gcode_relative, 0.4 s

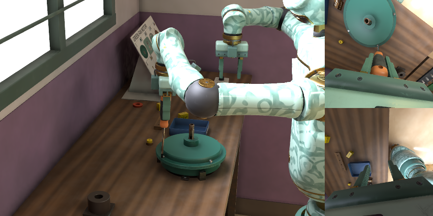R 381 -310 192, 0 0 -100, -99 -17 0, 52. L 529 119 198, 1 3 -100, -24 97 3, 31. Base. Camera 243 1558 801, 19 -91 -37, -98 -21 1

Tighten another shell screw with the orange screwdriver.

T2 G91 G1 X0.2 Y0.4 Z0.0 A0.2 B0.0 C-3.9 S22.6
